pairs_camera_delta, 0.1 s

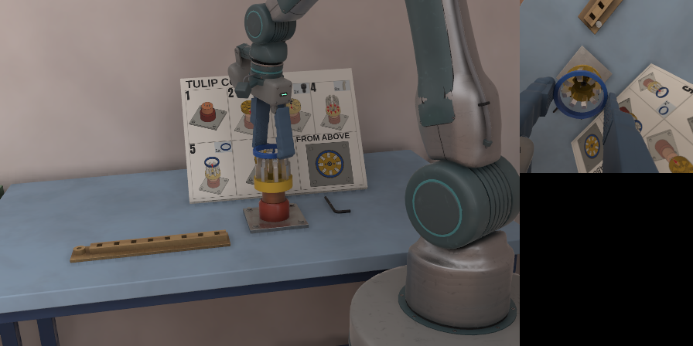R 3 -64 1233, -7 89 45, -57 -41 72, 75. Camera 491, -4 -95 -32

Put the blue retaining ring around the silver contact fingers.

position x=+1 y=+1 z=-2 grip=-10
